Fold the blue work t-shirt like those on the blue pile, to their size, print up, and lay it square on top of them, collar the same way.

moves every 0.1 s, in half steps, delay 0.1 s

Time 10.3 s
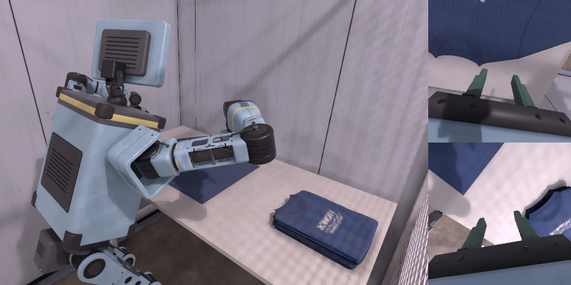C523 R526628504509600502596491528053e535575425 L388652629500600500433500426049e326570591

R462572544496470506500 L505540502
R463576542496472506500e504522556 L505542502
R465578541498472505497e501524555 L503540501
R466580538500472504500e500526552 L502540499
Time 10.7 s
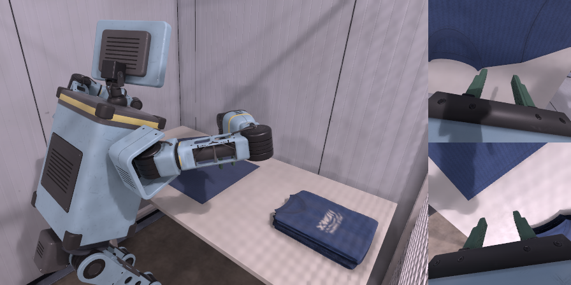C523 R518644514504600500588496548050e536579438 L388661629500600500433499426049e329572593

R466578535500474504500e499534550 L504538500
R471586531499476503500e498540548 L503542501
R473584527499476503500e496542545 L501540502
R476574524502478504500e493536539 L503534501
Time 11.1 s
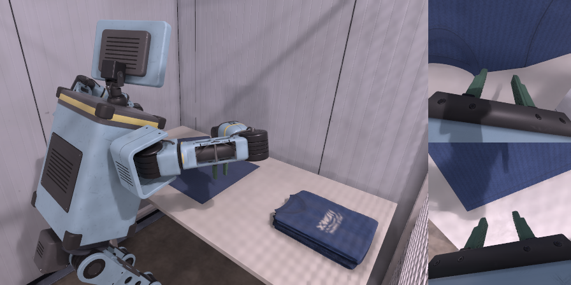C523 R511661521502600500577499564050e536586449 L389669629500600500433500426049e332575595

R479568520502480504497 L502532499
R485552514501486502497 L502522499
R491536509500490500500 L500516500
R496516505 L500508500
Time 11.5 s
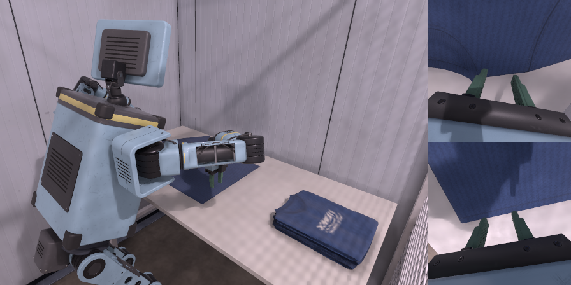C523 R507674525500600500568500573047e535594456 L389675629499600500433500426049e335576597

hold
R500500500
hold
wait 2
R496518502 L500520500
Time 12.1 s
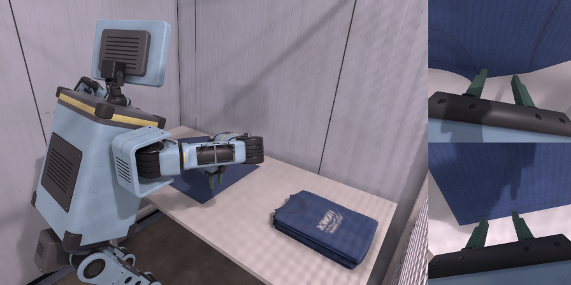C523 R507676525500600500567500574047e534595457 L389676629500600500433500426049e335577597

R496538505 L500538500
R494544505 L500542500
R496536505 L501534502
R497526499 L500526500
